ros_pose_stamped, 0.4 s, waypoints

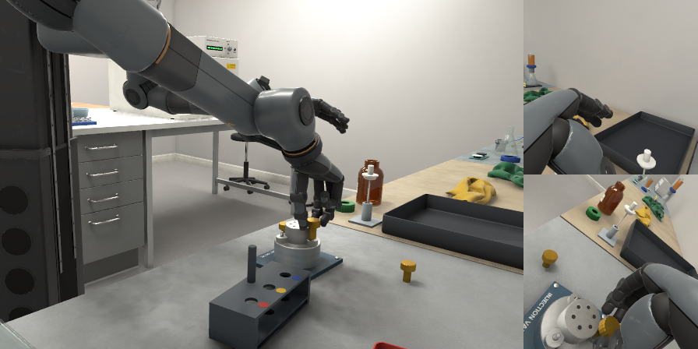R 465 -214 94, 0 -1 -100, 71 71 0, 27, tips 17 25 123, 26 69 125, 6 69 124, -13 40 66. L 542 152 216, 43 -64 -64, -90 -29 -33, 96, tips 17 13 122, 29 -106 123, 6 -107 125, -18 -107 121. Base. Camera 341 -972 337, 4 98 -21, 100 -3 4
right_pose: {position: {x: 0.4652, y: -0.2137, z: 0.0941}, orientation: {x: 0.384, y: 0.923, z: -0.003, w: 0.002}}
right_gripper: {position: 0.0272}
right_thumb: {thumb_x: 0.0173, thumb_y: 0.0251, thumb_z: 0.1233}
right_index: {index_x: 0.0255, index_y: 0.0688, index_z: 0.1246}
right_middle: {middle_x: 0.0056, middle_y: 0.0688, middle_z: 0.1243}
right_ring: {ring_x: -0.0131, ring_y: 0.0400, ring_z: 0.0658}
left_pose: {position: {x: 0.5415, y: 0.1516, z: 0.2157}, orientation: {x: 0.689, y: -0.586, z: 0.411, w: 0.114}}
left_gripper: {position: 0.0960}
left_thumb: {thumb_x: 0.0168, thumb_y: 0.0126, thumb_z: 0.1220}
left_index: {index_x: 0.0291, index_y: -0.1060, index_z: 0.1235}
left_middle: {middle_x: 0.0056, middle_y: -0.1069, middle_z: 0.1246}
left_ring: {ring_x: -0.0180, ring_y: -0.1070, ring_z: 0.1210}
base: {forward: 0.0000, left: 0.0000, turn_left: 0.000}

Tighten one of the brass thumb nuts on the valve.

right_pose: {position: {x: 0.4664, y: -0.2168, z: 0.0955}, orientation: {x: 0.124, y: 0.992, z: -0.003, w: 0.002}}
right_gripper: {position: 0.0270}
right_thumb: {thumb_x: 0.0173, thumb_y: 0.0249, thumb_z: 0.1234}
right_index: {index_x: 0.0256, index_y: 0.0688, index_z: 0.1241}
right_middle: {middle_x: 0.0056, middle_y: 0.0689, middle_z: 0.1242}
right_ring: {ring_x: -0.0132, ring_y: 0.0403, ring_z: 0.0665}
left_pose: {position: {x: 0.5414, y: 0.1520, z: 0.2157}, orientation: {x: 0.689, y: -0.586, z: 0.411, w: 0.114}}
base: {forward: 0.0001, left: 0.0000, turn_left: 0.000}
